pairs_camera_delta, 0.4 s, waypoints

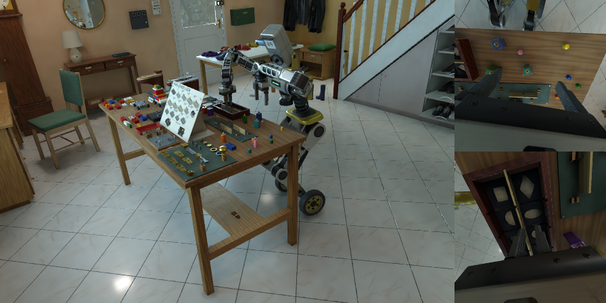R 10 -328 2273, 8 89 45, -83 31 -46, 20. L 206 -306 1987, 8 89 45, 37 39 -84, 110. Base. Camera 1609, -8 -89 -45

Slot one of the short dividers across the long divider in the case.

R: position x=-60 y=+58 z=-129 rotation rx=-0.2 ry=-2.3 rz=-1.3 | L: position x=+0 y=+0 z=+0 | base forward=+0 left=+0 turn_left=+0.0
